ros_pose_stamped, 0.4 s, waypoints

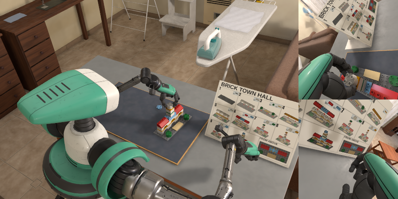R 564 -354 101, 1 1 -100, 98 -22 0, 19, tips 17 23 106, 17 70 108, 6 43 74, -10 40 66, -21 39 60. L 552 98 152, 2 -1 -100, -82 57 -2, 28, tips 15 -25 124, 24 -67 126, 6 -68 124, -10 -43 56, -22 -42 51. Base. Camera -217 -744 1148, 46 61 -64, 75 -65 -8
right_pose: {position: {x: 0.5642, y: -0.3536, z: 0.1015}, orientation: {x: -0.779, y: -0.626, z: -0.005, w: 0.001}}
right_gripper: {position: 0.0186}
right_thumb: {thumb_x: 0.0171, thumb_y: 0.0233, thumb_z: 0.1063}
right_index: {index_x: 0.0168, index_y: 0.0702, index_z: 0.1081}
right_middle: {middle_x: 0.0063, middle_y: 0.0435, middle_z: 0.0741}
right_ring: {ring_x: -0.0095, ring_y: 0.0404, ring_z: 0.0665}
right_little: {little_x: -0.0214, little_y: 0.0392, little_z: 0.0600}
left_pose: {position: {x: 0.5521, y: 0.0983, z: 0.1524}, orientation: {x: -0.463, y: 0.886, z: -0.008, w: 0.009}}
left_gripper: {position: 0.0276}
left_thumb: {thumb_x: 0.0150, thumb_y: -0.0250, thumb_z: 0.1241}
left_index: {index_x: 0.0235, index_y: -0.0674, index_z: 0.1256}
left_middle: {middle_x: 0.0059, middle_y: -0.0678, middle_z: 0.1244}
left_ring: {ring_x: -0.0103, ring_y: -0.0428, ring_z: 0.0557}
left_little: {little_x: -0.0219, little_y: -0.0417, little_z: 0.0511}
base: {forward: 0.0000, left: 0.0000, turn_left: 0.000}

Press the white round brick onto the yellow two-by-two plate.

right_pose: {position: {x: 0.5640, y: -0.3528, z: 0.1018}, orientation: {x: -0.780, y: -0.626, z: -0.004, w: -0.003}}
right_gripper: {position: 0.0194}
right_thumb: {thumb_x: 0.0176, thumb_y: 0.0228, thumb_z: 0.1067}
right_index: {index_x: 0.0169, index_y: 0.0709, index_z: 0.1081}
right_middle: {middle_x: 0.0062, middle_y: 0.0435, middle_z: 0.0744}
right_ring: {ring_x: -0.0095, ring_y: 0.0404, ring_z: 0.0666}
right_little: {little_x: -0.0213, little_y: 0.0387, little_z: 0.0598}
left_pose: {position: {x: 0.5522, y: 0.0986, z: 0.1549}, orientation: {x: -0.463, y: 0.886, z: -0.004, w: 0.005}}
left_gripper: {position: 0.0358}
left_thumb: {thumb_x: 0.0149, thumb_y: -0.0201, thumb_z: 0.1241}
left_index: {index_x: 0.0235, index_y: -0.0729, index_z: 0.1251}
left_middle: {middle_x: 0.0059, middle_y: -0.0735, middle_z: 0.1245}
left_ring: {ring_x: -0.0103, ring_y: -0.0424, ring_z: 0.0565}
left_little: {little_x: -0.0212, little_y: -0.0408, little_z: 0.0518}
base: {forward: -0.0001, left: 0.0002, turn_left: 0.000}
